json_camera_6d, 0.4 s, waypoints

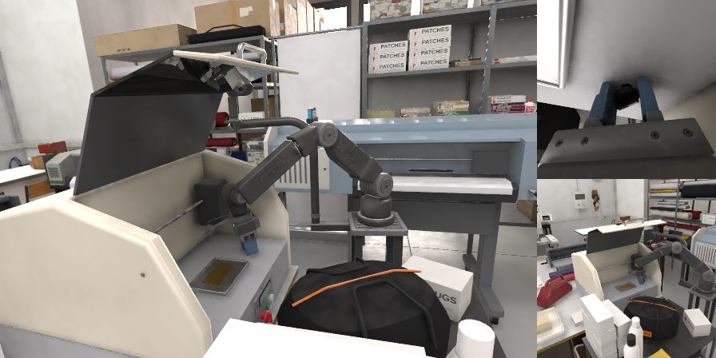R -58 209 987, 24 92 31, -34 -22 91, 31. Camera 461, -6 -97 -25
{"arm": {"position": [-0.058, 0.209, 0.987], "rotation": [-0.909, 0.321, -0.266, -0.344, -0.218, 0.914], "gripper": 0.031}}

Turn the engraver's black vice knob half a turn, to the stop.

{"arm": {"position": [-0.057, 0.209, 0.987], "rotation": [-0.965, 0.184, 0.184, 0.135, -0.253, 0.958], "gripper": 0.000}}
